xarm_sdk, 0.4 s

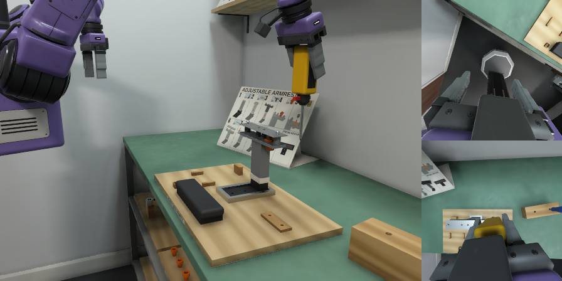R 588 -474 358, 40 -5 -91, -13 -99 0, 46. L 320 139 339, 0 0 -100, 0 -100 0, 94. Base. Camera -57 -896 380, 62 74 -24, 77 -64 0
right.set_servo_cartesian([587.7, -474.0, 358.4, 179.9, -24.1, -7.4])
right.set_gripper_position(417)
left.set_servo_cartesian([320.3, 139.1, 339.0, -179.9, 0.0, 0.1])
left.set_gripper_position(850)
base.move(0.0, 0.0, 0.0)

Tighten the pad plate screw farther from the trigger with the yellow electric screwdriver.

right.set_servo_cartesian([607.2, -363.0, 391.0, 180.1, -24.0, -7.3])
right.set_gripper_position(297)
left.set_servo_cartesian([319.9, 139.4, 339.2, -180.0, 0.0, 0.1])
base.move(0.1, 0.0, 0.0)
